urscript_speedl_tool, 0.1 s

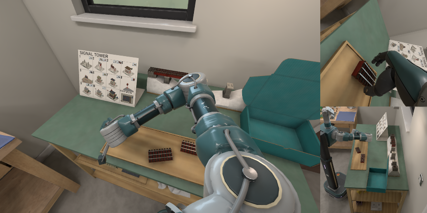R -218 557 358, 20 87 46, -91 0 41, 70, tips 15 5 124, 24 90 126, 7 89 125, -10 41 66, -22 39 59. Base. Head -42 46. Camera 608, 0 72 69, 100 0 0

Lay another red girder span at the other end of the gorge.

speedl(in_tool([0.026, 0.000, 0.050, 0.00, 0.00, 0.00]), a=5)
rq_move(92)
set_thumb([0.000, 0.015, 0.000])
set_index([0.000, -0.014, 0.000])
set_middle([0.000, -0.017, 0.000])
set_ring([0.000, 0.000, 0.000])
set_little([0.000, 0.000, 0.000])
set_base([0.000, 0.000, 0.00])
set_head([0.00, 0.00])
